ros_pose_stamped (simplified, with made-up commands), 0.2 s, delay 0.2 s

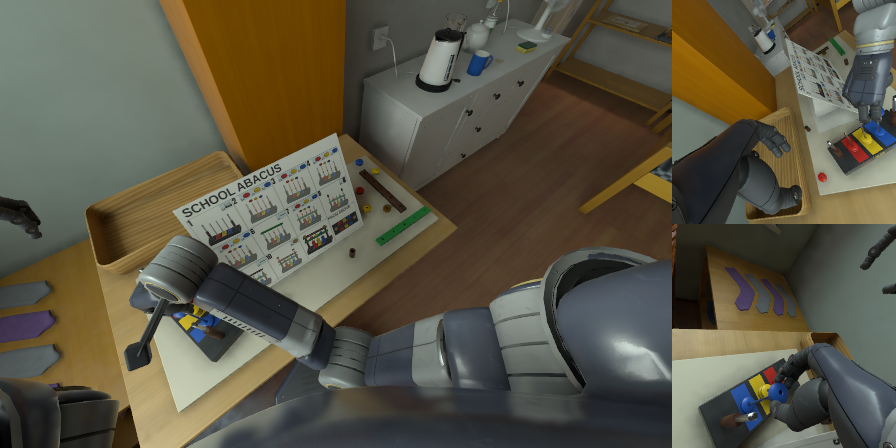R 282 273 182, 0 0 -100, 32 95 0, 22, tips 15 28 124, 24 64 126, 6 64 126, -10 42 56, -22 42 51. L 383 462 345, 0 0 -100, -65 76 0, 46, tips 15 -16 124, 24 -77 125, 7 -77 125, -10 -40 66, -22 -39 60. Base. Head -11 57. Camera 100 -10 690, 53 -11 -84, -20 -98 0
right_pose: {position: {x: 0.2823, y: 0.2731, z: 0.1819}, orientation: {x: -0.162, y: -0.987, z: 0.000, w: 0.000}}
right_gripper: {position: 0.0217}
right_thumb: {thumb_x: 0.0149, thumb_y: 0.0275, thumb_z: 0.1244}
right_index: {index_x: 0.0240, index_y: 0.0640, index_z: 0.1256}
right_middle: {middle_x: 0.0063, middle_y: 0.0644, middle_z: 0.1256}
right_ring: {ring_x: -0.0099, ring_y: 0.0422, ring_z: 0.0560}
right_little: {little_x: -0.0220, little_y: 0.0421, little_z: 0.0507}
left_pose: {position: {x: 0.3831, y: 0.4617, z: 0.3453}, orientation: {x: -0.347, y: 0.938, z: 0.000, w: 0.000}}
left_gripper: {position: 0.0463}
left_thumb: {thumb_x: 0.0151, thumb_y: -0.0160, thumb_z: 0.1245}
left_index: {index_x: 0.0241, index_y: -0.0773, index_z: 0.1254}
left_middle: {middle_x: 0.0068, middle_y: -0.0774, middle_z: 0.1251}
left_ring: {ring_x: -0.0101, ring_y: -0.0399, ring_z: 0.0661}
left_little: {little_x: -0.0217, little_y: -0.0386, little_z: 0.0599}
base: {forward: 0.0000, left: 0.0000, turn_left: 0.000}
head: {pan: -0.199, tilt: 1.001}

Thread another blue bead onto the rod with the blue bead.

right_pose: {position: {x: 0.2820, y: 0.2725, z: 0.1618}, orientation: {x: -0.159, y: -0.987, z: 0.001, w: 0.001}}
right_gripper: {position: 0.0070}
right_thumb: {thumb_x: 0.0160, thumb_y: 0.0428, thumb_z: 0.1203}
right_index: {index_x: 0.0227, index_y: 0.0562, index_z: 0.1235}
right_middle: {middle_x: 0.0061, middle_y: 0.0569, middle_z: 0.1229}
right_ring: {ring_x: -0.0100, ring_y: 0.0424, ring_z: 0.0559}
right_little: {little_x: -0.0215, little_y: 0.0417, little_z: 0.0509}
left_pose: {position: {x: 0.3832, y: 0.4617, z: 0.3455}, orientation: {x: -0.347, y: 0.938, z: 0.000, w: 0.000}}
left_thumb: {thumb_x: 0.0152, thumb_y: -0.0153, thumb_z: 0.1245}
left_index: {index_x: 0.0241, index_y: -0.0774, index_z: 0.1253}
left_middle: {middle_x: 0.0068, middle_y: -0.0775, middle_z: 0.1251}
left_ring: {ring_x: -0.0102, ring_y: -0.0399, ring_z: 0.0660}
left_little: {little_x: -0.0214, little_y: -0.0386, little_z: 0.0600}
head: {pan: -0.202, tilt: 1.001}
